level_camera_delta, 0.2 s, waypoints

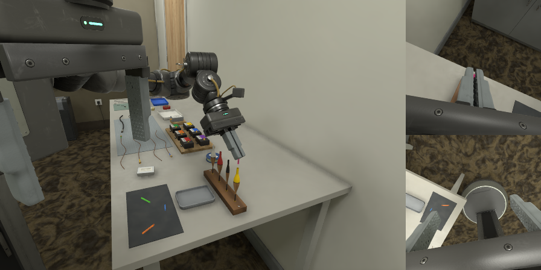R -99 92 176, 0 100 0, -43 0 -90, 110. L 94 254 474, 41 71 -58, -82 0 -58, 3. Camera 1187, 0 39 92, 100 -1 0

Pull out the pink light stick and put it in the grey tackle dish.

R500500500 L500491500500500500497
